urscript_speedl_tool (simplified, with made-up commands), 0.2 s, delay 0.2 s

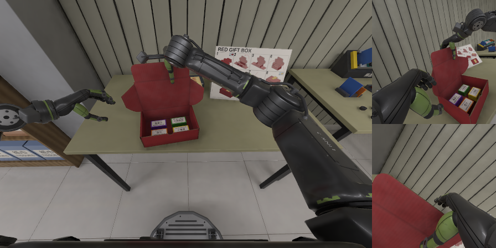R -67 277 553, -8 91 42, -18 -43 89, 96, tips 15 -12 123, 21 106 124, 4 106 125, -13 107 122, -28 105 102. L -284 333 358, 57 78 26, -24 46 -85, 50, tips 15 -14 124, 21 -79 126, 4 -79 126, -13 -80 122, -27 -82 109. Base. Head 0 49. Camera 1332, 0 75 66, 100 0 0

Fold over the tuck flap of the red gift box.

right: speedl(in_tool([0.002, -0.095, 0.006, -0.72, 0.00, 0.01]), a=5)
right: rq_move(0)
right: set_thumb([0.000, 0.000, 0.000])
right: set_index([0.000, 0.000, 0.000])
right: set_middle([0.000, 0.000, 0.000])
right: set_ring([0.000, 0.000, 0.000])
right: set_little([0.000, 0.000, 0.000])
left: speedl(in_tool([0.000, 0.000, 0.000, 0.00, 0.00, 0.00]), a=5)
left: rq_move(121)
left: set_thumb([0.000, 0.000, 0.000])
left: set_index([0.000, 0.000, 0.000])
left: set_middle([0.000, 0.000, 0.000])
left: set_ring([0.000, 0.000, 0.000])
left: set_little([0.000, 0.000, 0.000])
set_base([0.000, 0.000, 0.00])
set_head([0.00, 0.00])
